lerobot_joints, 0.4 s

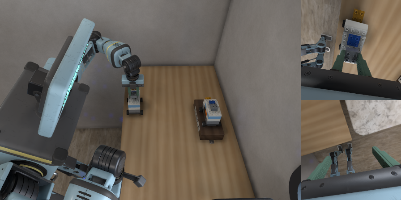R joints 152 52 -92 124 -61 98 -106, 377 -211 295, 0 0 -100, 0 -100 0, 110. L joints 103 86 -69 132 -88 94 -38, 359 380 139, 0 0 -100, 100 9 0, 30. Torso joints 360. Base. Camera 502 -498 1066, -4 67 -74, 100 6 0
{"right_j1.pos": 151.5, "right_j2.pos": 51.8, "right_j3.pos": -91.9, "right_j4.pos": 124.4, "right_j5.pos": -61.3, "right_j6.pos": 97.5, "right_j7.pos": -105.8, "right_grip.pos": 100, "left_j1.pos": 103.2, "left_j2.pos": 85.7, "left_j3.pos": -68.6, "left_j4.pos": 132.3, "left_j5.pos": -88.0, "left_j6.pos": 94.0, "left_j7.pos": -38.2, "left_grip.pos": 28, "t1.pos": 359.5, "forward.pos": 0.0, "left.pos": 0.0, "turn_left.pos": 0.0}

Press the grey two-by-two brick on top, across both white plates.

{"right_j1.pos": 151.5, "right_j2.pos": 51.7, "right_j3.pos": -91.9, "right_j4.pos": 124.4, "right_j5.pos": -61.3, "right_j6.pos": 97.5, "right_j7.pos": -105.7, "right_grip.pos": 100, "left_j1.pos": 102.1, "left_j2.pos": 85.8, "left_j3.pos": -69.3, "left_j4.pos": 132.5, "left_j5.pos": -89.3, "left_j6.pos": 92.7, "left_j7.pos": -38.2, "left_grip.pos": 0, "t1.pos": 359.6, "forward.pos": 0.0, "left.pos": 0.0, "turn_left.pos": 0.0}
